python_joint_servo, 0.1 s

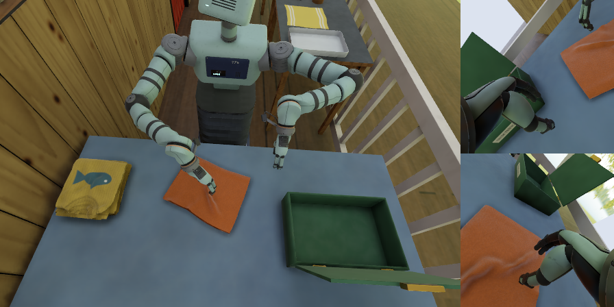R joints 82 40 -52 76 98 -75 18, 638 -53 898, -1 0 -100, 62 78 0, 52, tips 13 7 105, 18 72 105, 4 72 105. L joints 91 77 -69 121 89 -87 95, 539 208 952, 0 0 -100, -100 0 0, 48, tips 13 -9 105, 18 -69 106, 3 -69 105. Torso joints 170. Base. Camera 994 12 1697, -53 2 -85, -4 100 5
right.servo_j([1.435, 0.699, -0.912, 1.335, 1.710, -1.303, 0.321])
right.gripper.move(0.052)
right.move_thumb(0.013, 0.007, 0.105)
right.move_index(0.018, 0.072, 0.105)
right.move_middle(0.004, 0.072, 0.105)
left.servo_j([1.593, 1.344, -1.200, 2.104, 1.560, -1.511, 1.664])
left.gripper.move(0.048)
left.move_thumb(0.013, -0.009, 0.105)
left.move_index(0.018, -0.069, 0.106)
left.move_middle(0.003, -0.069, 0.105)
torso.move(0.170)
base.move(0.000, 0.000, 0.000)

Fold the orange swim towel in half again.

right.servo_j([1.427, 0.714, -0.906, 1.350, 1.713, -1.300, 0.319])
right.move_index(0.018, 0.071, 0.106)
left.servo_j([1.605, 1.333, -1.204, 2.109, 1.565, -1.530, 1.684])
left.move_thumb(0.013, -0.010, 0.105)
base.move(-0.004, -0.015, 0.013)
